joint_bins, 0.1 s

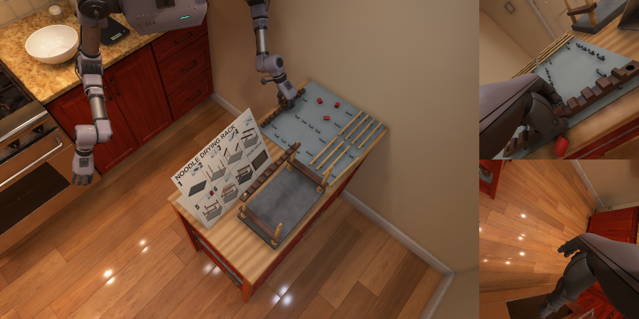R joints -17 23 97 -5 -69 0, 300 -495 46, -40 -46 -79, 91 -8 -41, 96, tips 15 -12 123, 26 105 124, 5 106 125, -16 106 122, -40 102 103. L joints -51 33 103 -24 -30 80, 192 464 36, 0 0 -100, -86 -51 0, 17, tips 15 -30 124, 22 -62 125, 5 -62 125, -11 -40 66, -27 -38 59. Torso joints 692. Base. Camera 1091 -29 1204, -49 14 -86, 28 96 0

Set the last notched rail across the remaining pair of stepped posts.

128 128 128 128 128 128 255 128 128 128 128 128 128 128 128 128 128 128 128 128 128 128 128 128 128 128 128 128 1 129 123 125 128 131 127 128 130 127 128 128 128 128 128 128 128 128 128 128
